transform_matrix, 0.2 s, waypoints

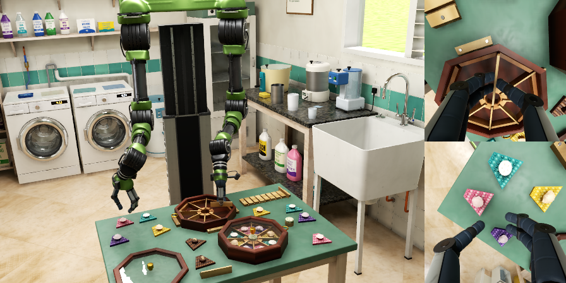R 431 -329 921, 0 0 -100, 54 84 0, 35, tips 0 -27 145, 12 25 147, -12 25 147. L 420 76 890, 0 0 -100, 98 -20 0, 0, tips 0 8 144, 12 -7 146, -12 -8 146. Base. Camera 2063 -218 1747, -93 15 -33, 17 98 -4
right matrix: -0.841 0.541 -0.005 0.431 0.541 0.841 0.003 -0.329 0.006 0.000 -1.000 0.921; gripper: 0.035; thumb: 0.000 -0.027 0.145; index: 0.012 0.025 0.147; middle: -0.012 0.025 0.147
left matrix: 0.200 0.980 0.002 0.420 0.980 -0.200 -0.001 0.076 -0.001 0.003 -1.000 0.890; gripper: 0.000; thumb: 0.000 0.008 0.144; index: 0.012 -0.007 0.146; middle: -0.012 -0.008 0.146
base: 0.000 0.000 0.000

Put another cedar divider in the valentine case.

right matrix: -0.840 0.542 -0.001 0.431 0.542 0.840 -0.001 -0.329 0.000 -0.001 -1.000 0.921; index: 0.012 0.026 0.147; middle: -0.012 0.026 0.147
left matrix: 0.196 0.981 0.002 0.418 0.981 -0.196 0.000 0.076 0.001 0.002 -1.000 0.882; thumb: 0.000 -0.004 0.139; index: 0.012 0.003 0.142; middle: -0.012 0.003 0.141
